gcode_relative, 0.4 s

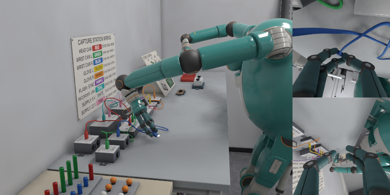R 415 -308 1005, -12 74 -67, -97 7 25, 23, tips 0 -21 145, 12 19 147, -12 19 147. L 488 345 843, -56 19 -81, -6 -98 -19, 0, tips 0 9 143, 12 -16 148, -12 5 141. Base. Camera 229 1506 1275, 23 -94 -24, -97 -23 -3

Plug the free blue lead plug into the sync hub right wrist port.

T1 G91 G1 X0.0 Y0.0 Z0.0 A0.0 B0.0 C0.0 S22.6
T2 G91 G1 X-0.6 Y-0.1 Z1.5 A-0.1 B0.4 C-0.1 S0.0
T2 M100 (index) 0.0 0.6 -1.2
